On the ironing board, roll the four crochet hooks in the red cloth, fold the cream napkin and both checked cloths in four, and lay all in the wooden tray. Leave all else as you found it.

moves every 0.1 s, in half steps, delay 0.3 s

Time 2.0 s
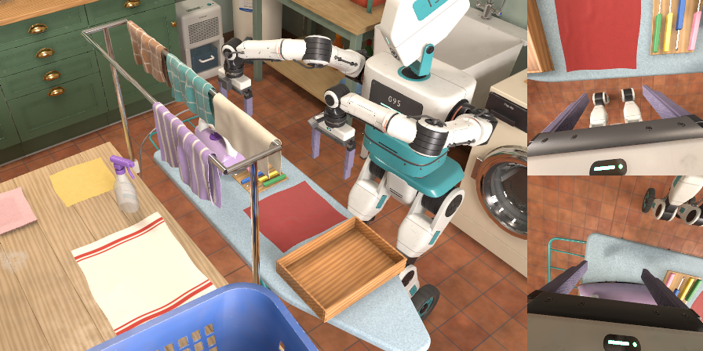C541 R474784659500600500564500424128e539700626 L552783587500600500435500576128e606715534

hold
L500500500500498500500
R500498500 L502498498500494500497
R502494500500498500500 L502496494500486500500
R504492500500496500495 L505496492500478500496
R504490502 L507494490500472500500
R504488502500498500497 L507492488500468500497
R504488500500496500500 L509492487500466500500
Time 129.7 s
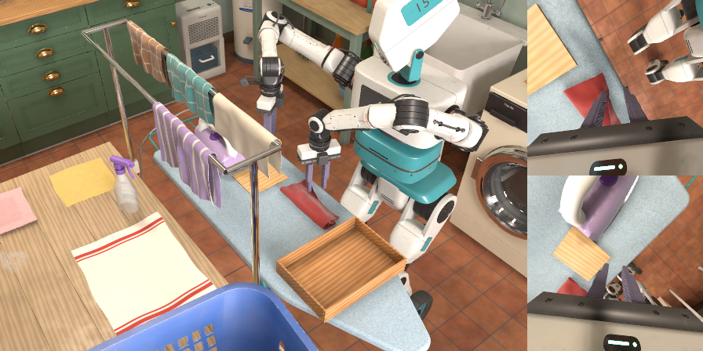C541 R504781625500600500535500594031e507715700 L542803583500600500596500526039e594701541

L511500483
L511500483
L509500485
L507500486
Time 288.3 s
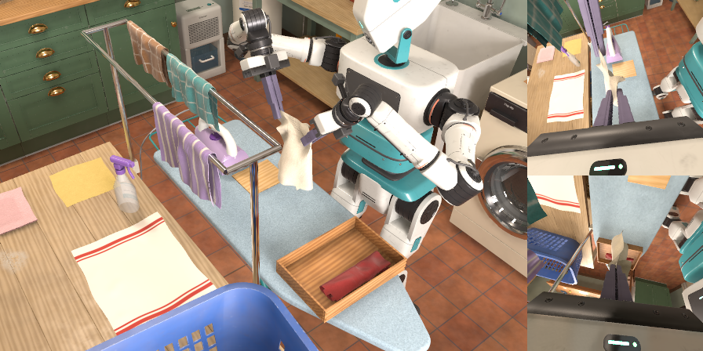C541 R509716560526582449581511558002e481704655 L527723543457578546581511558011e613714488

hold
hold
hold
L502504498
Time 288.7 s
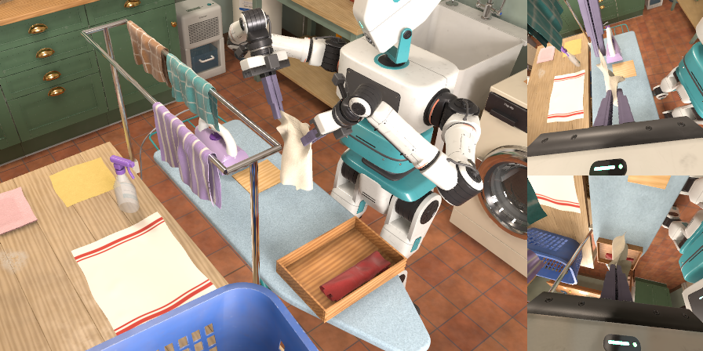C541 R509716560526582449581511558002e481704655 L527723543457578546581511558011e613714488

L502506496498500498510
R500498500 L502504496498500496507
L504502496498498496524
L504502496
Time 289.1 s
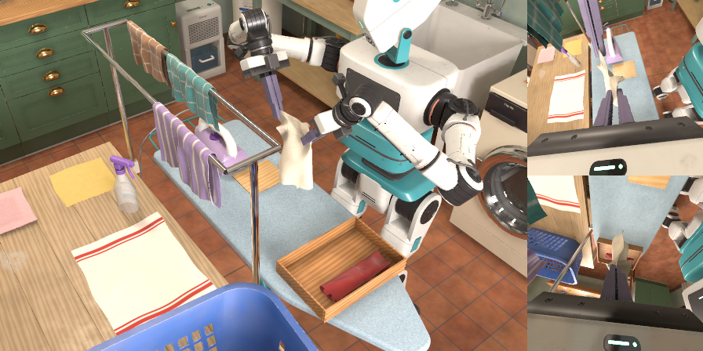C541 R509716560526582449581511558002e481704655 L527723543457577546581511558011e613714488

L509500493498500500520
L524494476
L541490459500500500506
L550492451
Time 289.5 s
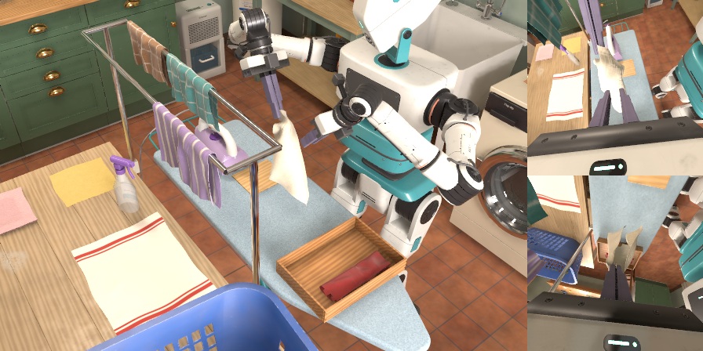C541 R509716560526581448581511558002e481704655 L528724542458579545581510558018e613714488

L549498453500500498500
L543518459498500498500
L537536464496500498504
L530548470496500498500
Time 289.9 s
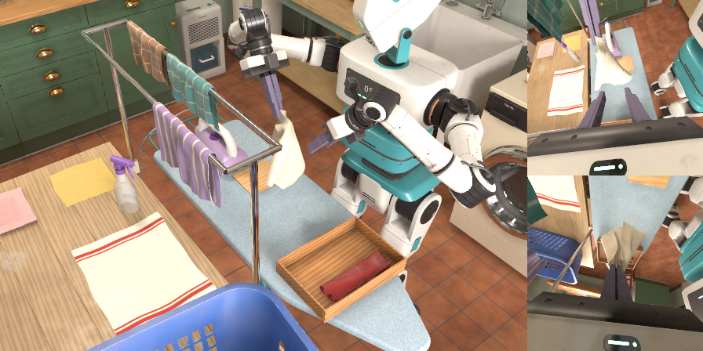C541 R509716560526581448581511558002e481704656 L536722534457579545581511558045e622714486

L524550476
L515540483498500498500
L509526491
L504512498
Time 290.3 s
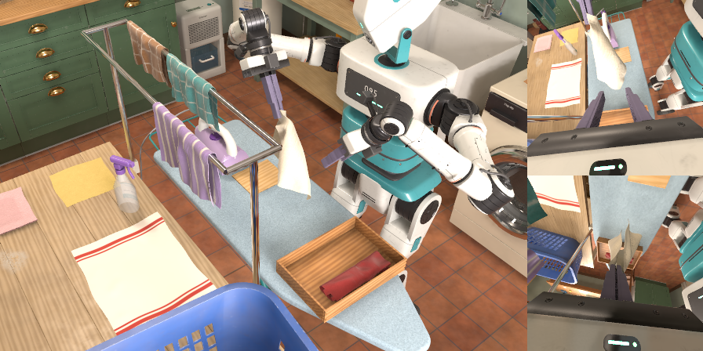C541 R509716560527581448581511558002e481704656 L544729526458580543581511558049e632718485

hold
L500500500
hold
hold
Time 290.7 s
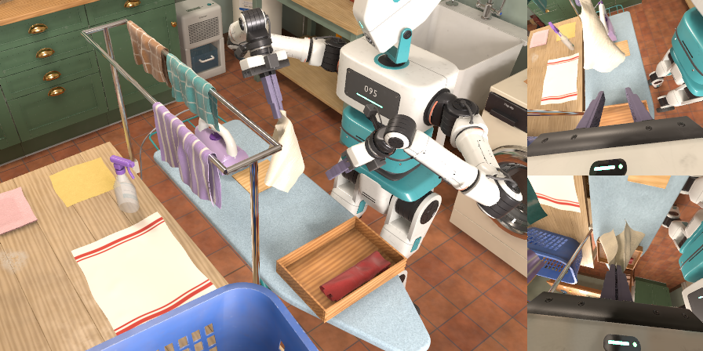C541 R509716560527581448581511558002e481704655 L547735524459581543581510558049e637721485

hold
hold
hold
hold
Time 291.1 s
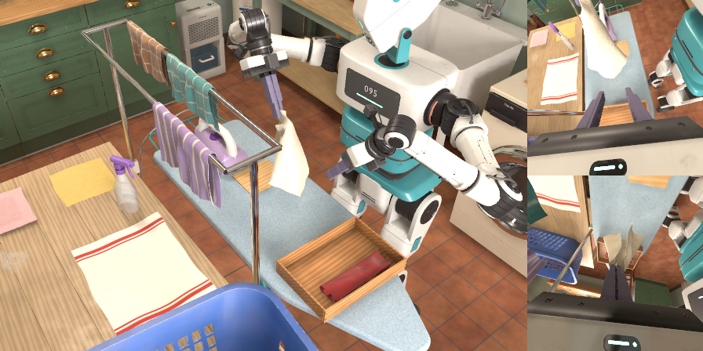C541 R509716560526581448581511558002e481704655 L547735524459581543581510558049e637721485

hold
hold
hold
hold
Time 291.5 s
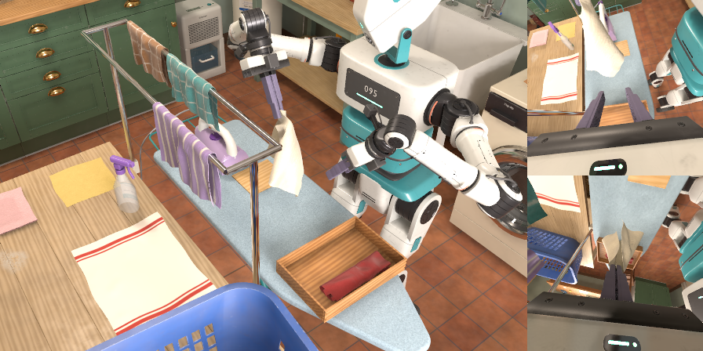C541 R509716560526581448581511558002e481704655 L547735524459581543581510558049e637721485

hold
hold
hold
hold
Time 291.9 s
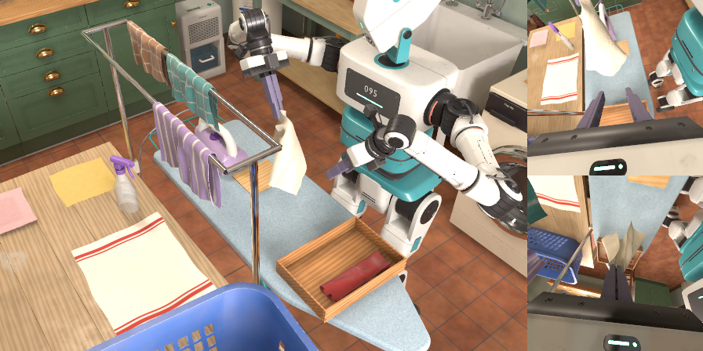C541 R509716560527581448581511558002e481704655 L547735524459581543581510558049e637721485

hold
hold
hold
hold
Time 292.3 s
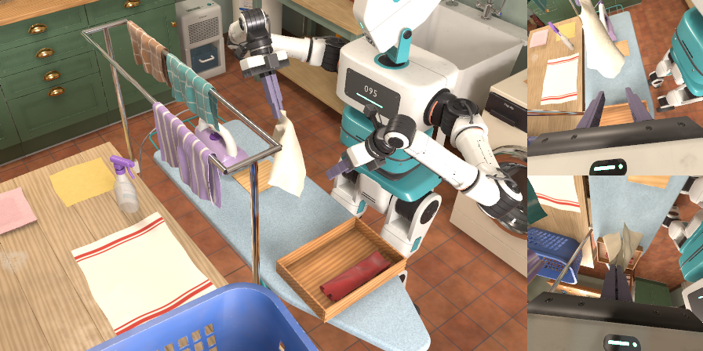C541 R509716560527581448581511558002e481704655 L547735524459581543581510558049e637721485

hold
hold
hold
hold
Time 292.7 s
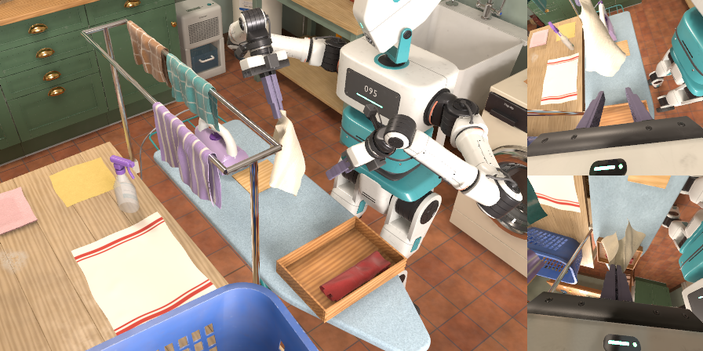C541 R509716560527581448581511558002e481704655 L547735524459581543581510558049e637721485

hold
hold
hold
hold
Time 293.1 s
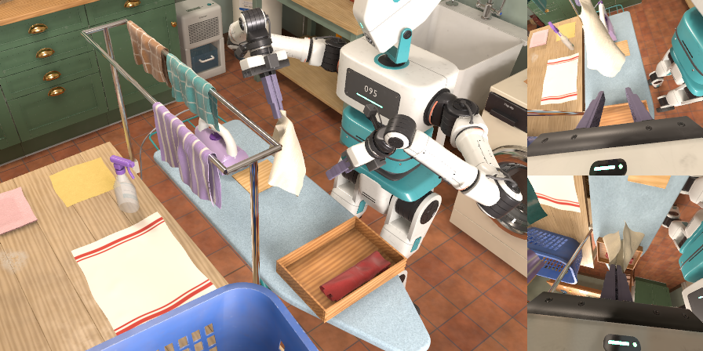C541 R509716560527581448581511558002e481704655 L547735524459581543581510558049e637721485

hold
hold
hold
hold
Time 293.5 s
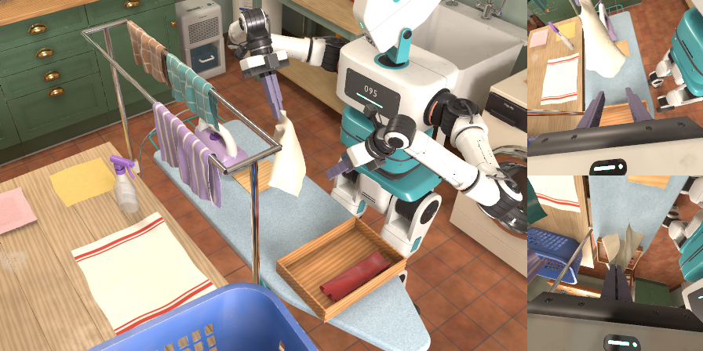C541 R509716560527581448581511558002e481704655 L547735524459581543581510558049e637721485

hold
hold
hold
hold
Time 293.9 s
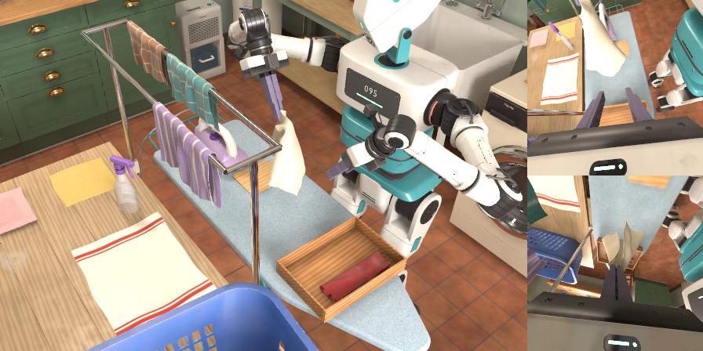C541 R509716560527581448581511558002e481704655 L547735524459581543581510558049e637721485

hold
hold
hold
hold
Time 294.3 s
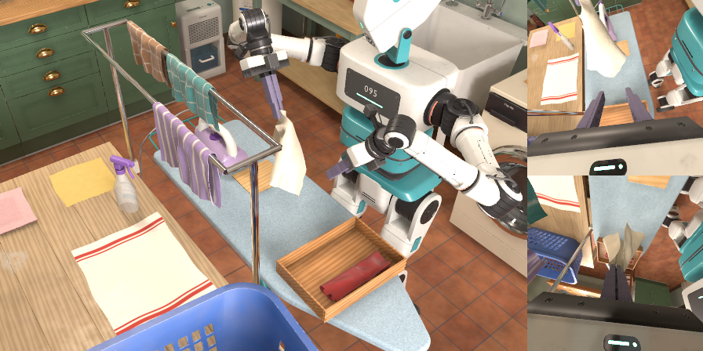C541 R509716560527581448581511558002e481704655 L547735524459581543581510558049e637721485

hold
hold
hold
hold
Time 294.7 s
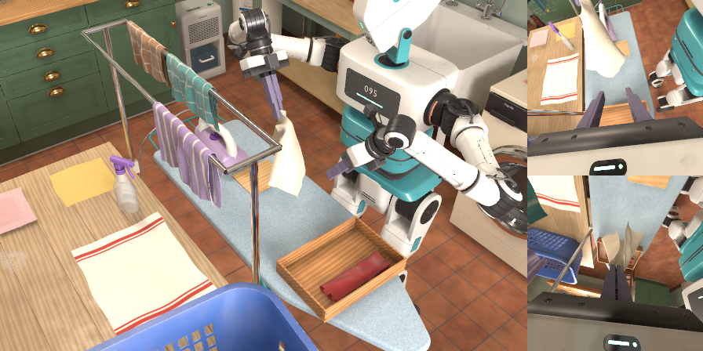C541 R509716560527581448581511558002e481704655 L547735524459581543581510558049e637721485

R500500500502496502500
R500500500502492504500 L500500500502500500500
R500500498503484508500 L498502498504500500500
R502500498503478510500 L498504498506500502500
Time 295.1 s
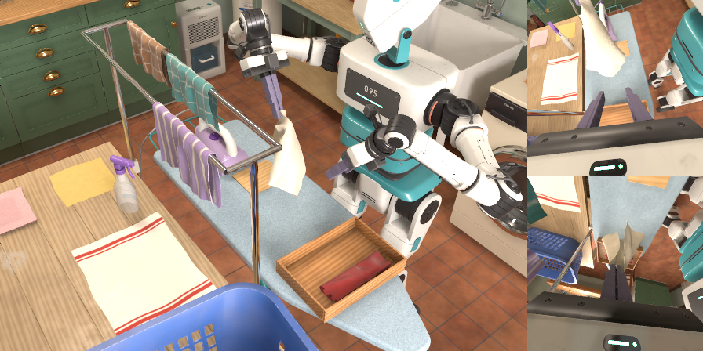C541 R509716560527582449581511558002e481704655 L547735524459581543581510558049e637721485

R502500498505472514500 L498506498506502504500
R502500498505468516500 L500506500508502505500
R502500498505468516500 L498504498508500505500
R500500498507468517500 L498504498508500503500
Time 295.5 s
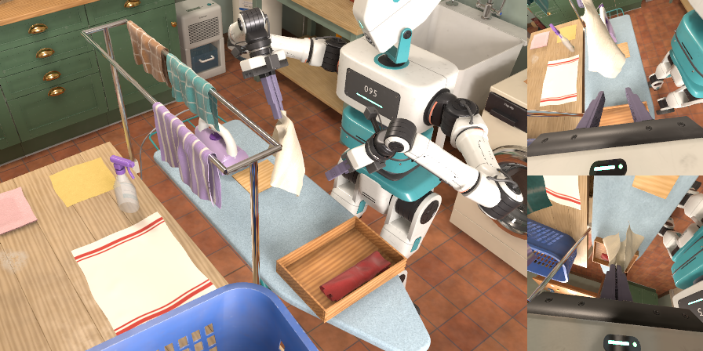C541 R510716560528584453573513567002e481703652 L546735523458579545581510558049e637722485

R500500498507468517500 L498504500508500503500
R500500498505466516500 L498506500508500505500
R500500498505466516500e514470477 L498506500508502505500
R502500500507468517500e517458487 L498504500508502505500
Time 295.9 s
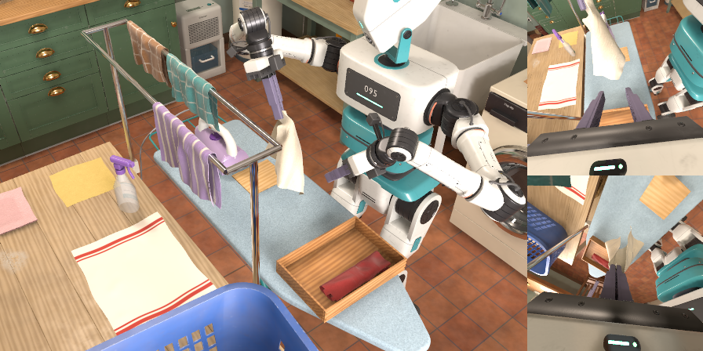C541 R510716559527590466549518585002e483700644 L546737523456575550581508558049e640724485

R502500500505468516500e519454489 L498506498510500505500
R500500500505466516500e519460489 L498506500508500505500
R500500500503466514500e517468487 L498506500508500503500
R500500500503466512500e515472489 L498504500508502503500
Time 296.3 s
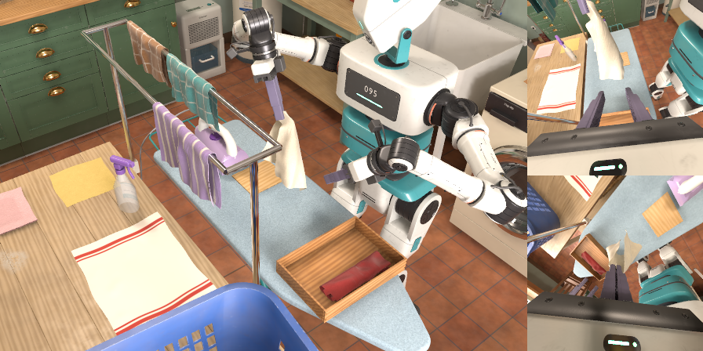C541 R510716559523594477523518596002e486693638 L546738523454570555581508558049e642727485

R502500498503464510500e515476487 L498504500506502502500
R502500498501464508500e515478489 L498506500506500502500
R502500500501464508500e515478491 L498506500506500504500
R502500500501464510500e517476491 L498506500506500504497
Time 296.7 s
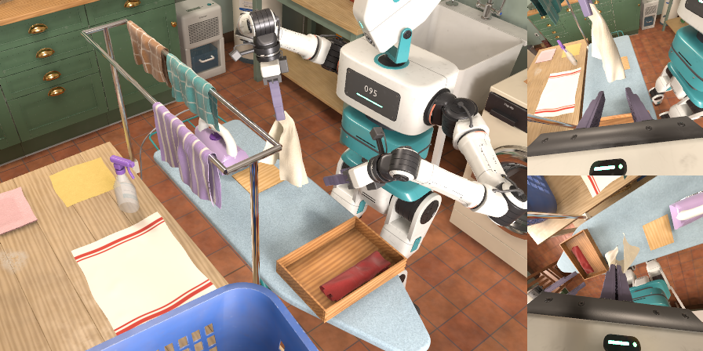C541 R510716559518597485495516599002e489686636 L545739523453565559582506558049e644729486

R502500500501464510500 L500506502506500502497
R500500498501464508500e513486487 L498506502508500503500
R500500498501464508500e515482489 L496504500506500502500
R502500498501464510500e519478491 L498506500506500502500
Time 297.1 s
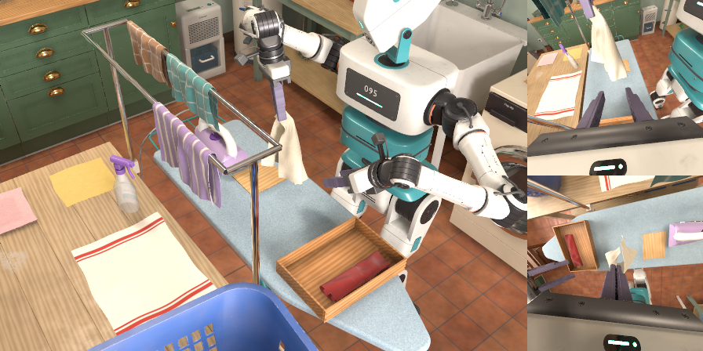C541 R511716559515598491467514593002e493681633 L545741523451561562581506558047e645731486

R502500500501464510500e519478493 L500506500506500502500
R500498500501464508500e519476493 L500506500506500502500
R498500500501464508500 L498506500506500504500
R500500498501464510500 L496506500508500505500
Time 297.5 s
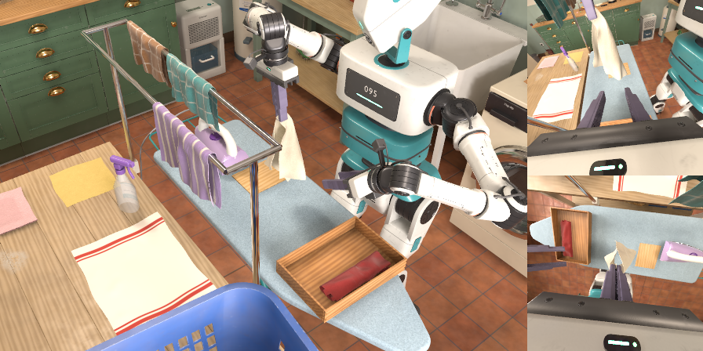C541 R511716558511599495444510582002e496677631 L544742523450558565581505558046e646732487

R500500498503462510500e515486491 L498506500508500503500
R500500498503464508500 L498506500506500502497
R502500498504464504500e515488493 L498504500506500502500
R502500498506464502500e519484491 L496504502506500502500
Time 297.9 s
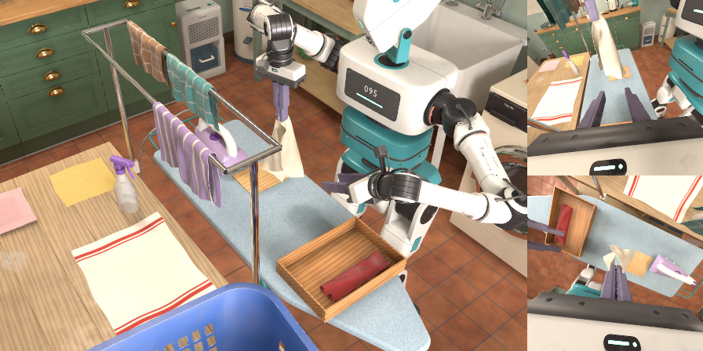C541 R511716558503600499421503561002e499674629 L544743523449552568581503558046e648734487

R500498498506464500500 L496506502506500504500
R502500500506462500500e513494487 L496506502506500504500
R500502500508462501500e517490489 L496506502506500502500
R502500500508464501500e519486487 L496506504506500502500
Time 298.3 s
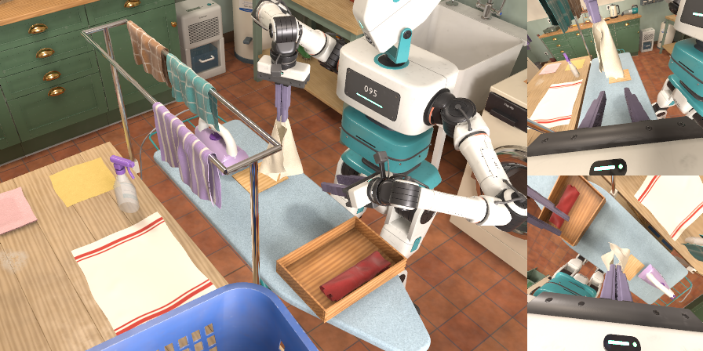C541 R511716558500600503407499536002e503670627 L543744523448548570581503558043e648736488

R502500498506464500500e519488489 L494506504506500502500
R500500498506464500500e519488489 L494506504506500502500
R500500500508464501500 L492506503506500502500
R500500500508464501500e515494489 L492506503508500505497
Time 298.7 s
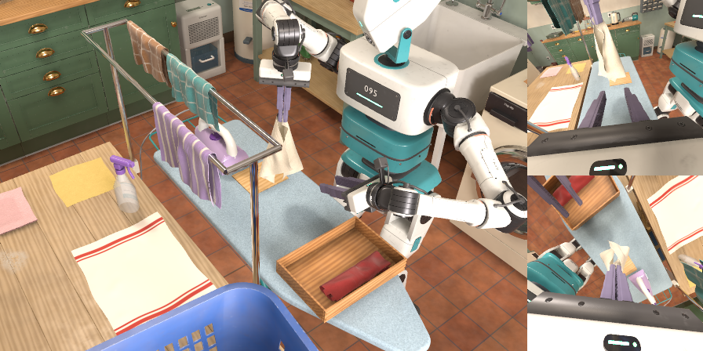C541 R512716558498600508401497512002e506669624 L542745524447544572581502558043e649738488

R502500498506462500500 L492506505508500505500
R502498498506462500500e519488491 L494504506506500502500
R500500498508464501500 L492504505506500502500
R500500498508464501500 L492506505506500502500
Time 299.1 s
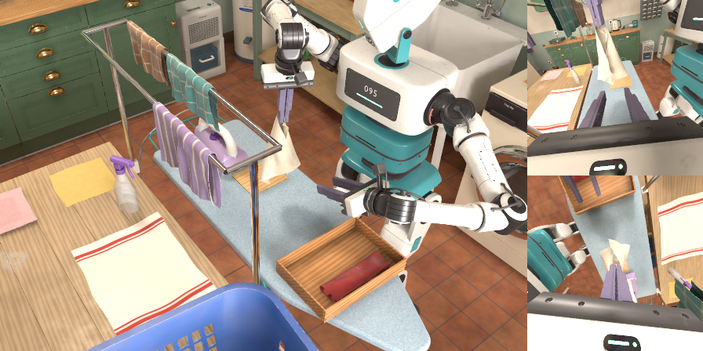C541 R512716557495599513402497480002e510667622 L540747525446538575581501558043e648740489

R500502498506466500500e512494495 L492506503506500502500
R498500500506472500500e518486499 L494506504504500502500
R500498500504480500500 L496502504502500502500
R500500498502488500500
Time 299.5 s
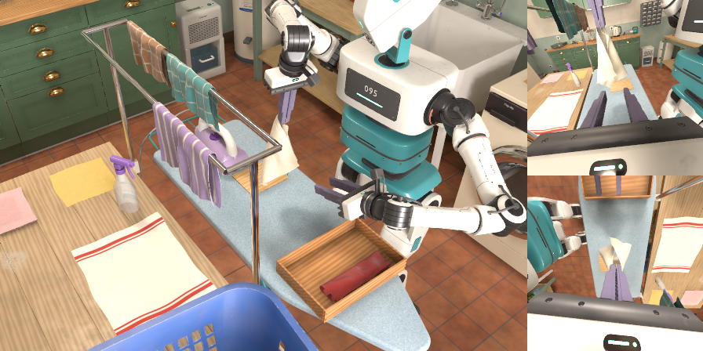C541 R512716557490598516412499453002e513666619 L539748526445534576581500558040e647742489

L498502500502500500500
hold
hold
hold
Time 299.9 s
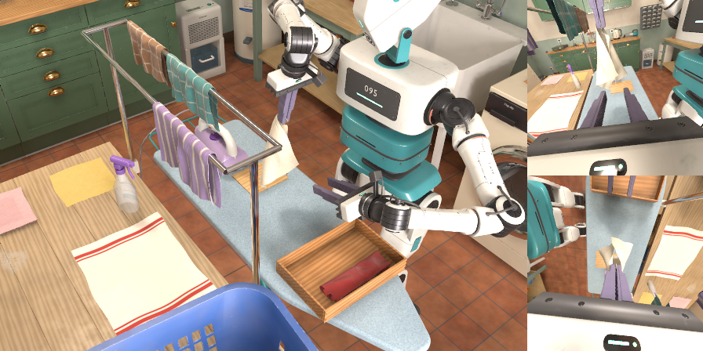C541 R512716557488598517418500442002e515664619 L538749526445532577581500558040e647743489

hold
hold
hold
hold
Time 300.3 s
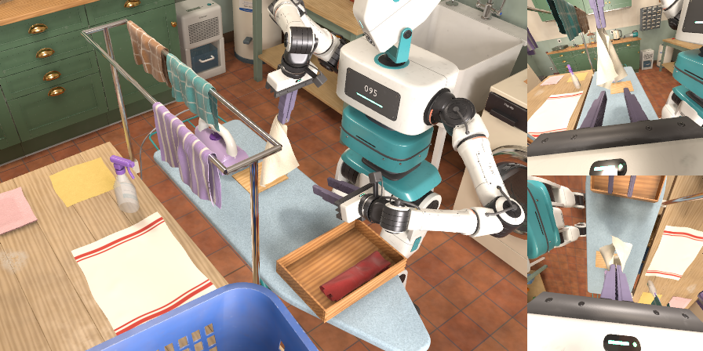C541 R512716557488598517419500442002e515664619 L538749526445531577581500558040e647743490

hold
hold
hold
hold
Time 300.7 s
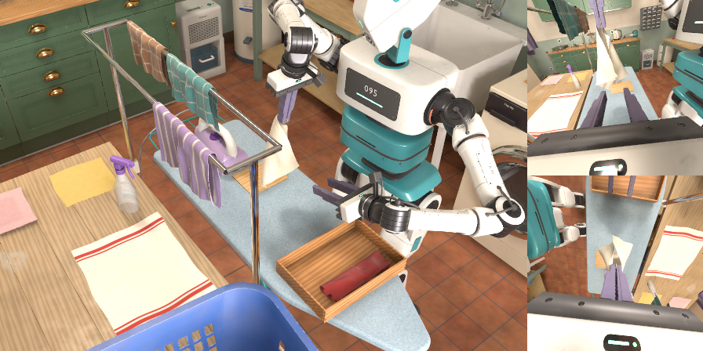C541 R512716557488598517419500442002e515664619 L538749526445531577581500558040e647743490

hold
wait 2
Le502482494
Le507460488
L500498500e505454488
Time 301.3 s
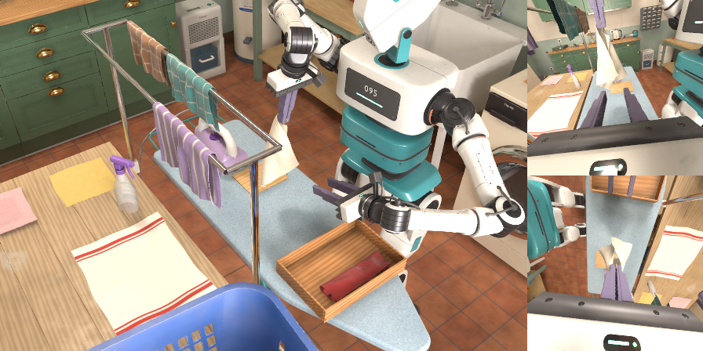C541 R512716557488598517419500442002e515664619 L538749526445531577581500558040e647743490

Le507460492
Le506464494
Le504464494
R500500500 Le500462494
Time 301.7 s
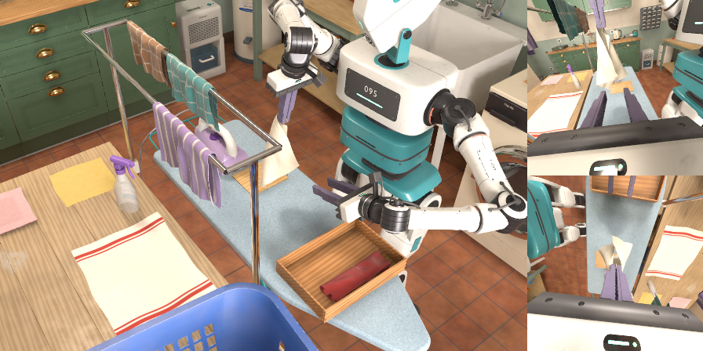C541 R512716557488598517419500442002e515665619 L538749526445531577581500558040e648737488

L500500500e502464496
Le498460496
Le496460496
Le498468498
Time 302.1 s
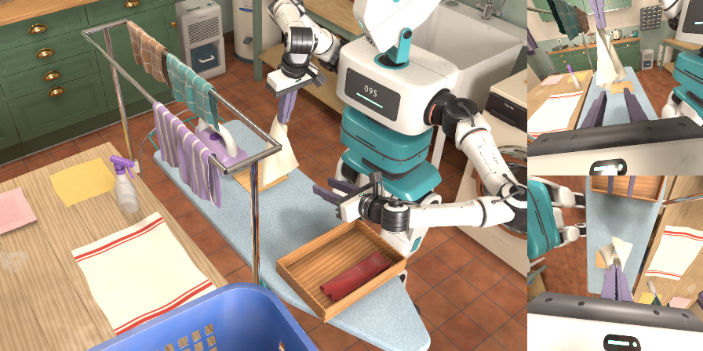C541 R512716557488598517419500442002e515665619 L538749526445531577581500558040e649729487

Le494468498
Le492464497
Le494456502
R500500500e502498502 Le488440501
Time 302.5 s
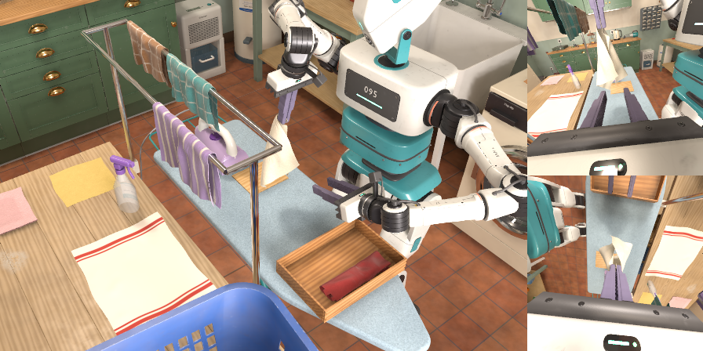C541 R512716557488598517419500442002e515665619 L538749526445531577581500558040e649721486

Le490452501
Le490458503
Le490468503
L502500506500498500500
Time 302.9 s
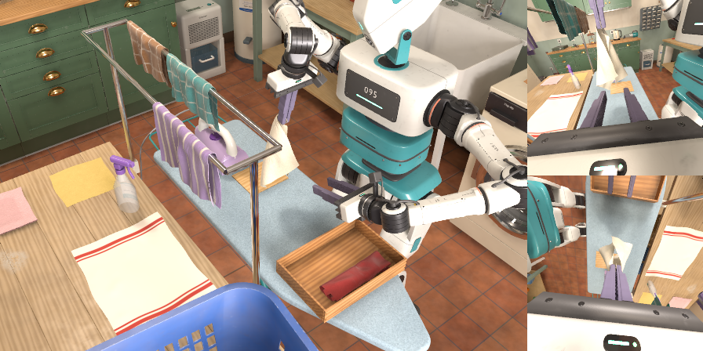C541 R512716557488598518419500442002e515665619 L538749526445531577581500558040e648713486

L505500516500492500500
L508502527500484500500e542510507
L508500535500480500500e551514510
L503500540500474502500
